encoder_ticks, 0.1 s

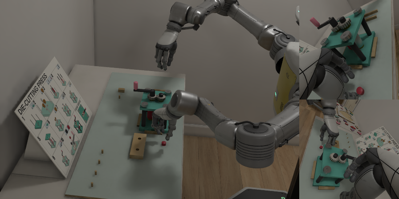R joints 91 70 -70 118 102 -54 9, 599 -121 219, 1 2 -100, 48 88 2, 29, tips 15 28 134, 26 74 135, 7 74 135, -11 44 71. L joints 75 73 -80 129 69 -43 31, 578 167 64, 0 0 -100, -65 76 0, 30, tips 15 -28 134, 26 -73 135, 7 -74 135, -11 -44 71. Torso joints 586. Base. Camera 562 1414 958, 6 -86 -51, -99 -10 5
3088,2844,1247,3396,3207,1438,2154,29,15,28,134,26,74,135,7,74,135,-11,44,71,2900,2884,1141,3514,2830,1555,2402,30,15,-28,134,26,-73,135,7,-74,135,-11,-44,71,586,0,0,2048

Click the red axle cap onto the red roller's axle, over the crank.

3082,2916,1252,3416,3204,1416,2187,30,15,28,135,26,73,135,7,73,135,-11,44,71,2901,2884,1141,3514,2830,1554,2402,30,15,-28,134,26,-73,135,7,-74,135,-11,-44,71,586,0,0,2048
